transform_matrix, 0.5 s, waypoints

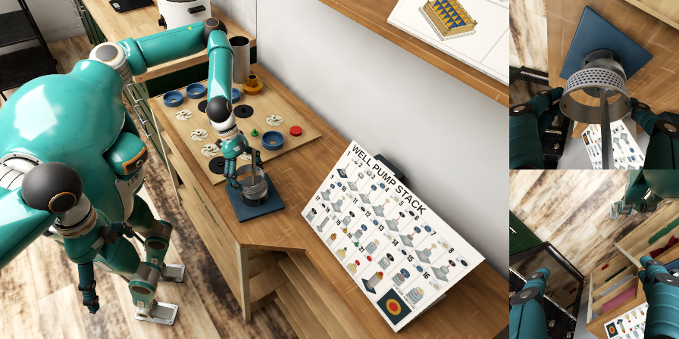R 254 -360 1135, 0 -1 -100, 0 100 -1, 126, tips 0 -75 146, 12 74 147, -12 74 147. L 463 63 920, 36 -26 -89, 59 81 0, 88, tips 0 55 146, 12 -50 147, -12 -50 147. Base. Camera 558 -613 1730, -7 66 -75, 99 10 -1
right matrix: -1.000 0.003 0.001 0.254 0.003 1.000 -0.006 -0.360 -0.001 -0.006 -1.000 1.135; gripper: 0.126; thumb: 0.000 -0.075 0.146; index: 0.012 0.074 0.147; middle: -0.012 0.074 0.147
left matrix: -0.725 0.586 0.362 0.463 0.525 0.810 -0.261 0.063 -0.447 0.001 -0.895 0.920; gripper: 0.088; thumb: 0.000 0.055 0.146; index: 0.012 -0.050 0.147; middle: -0.012 -0.050 0.147
base: 0.000 0.000 0.000

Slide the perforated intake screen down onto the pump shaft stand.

left matrix: -0.721 0.586 0.370 0.476 0.521 0.810 -0.268 0.069 -0.457 0.000 -0.890 0.900; gripper: 0.073; thumb: 0.000 0.044 0.146; index: 0.012 -0.043 0.147; middle: -0.012 -0.039 0.147
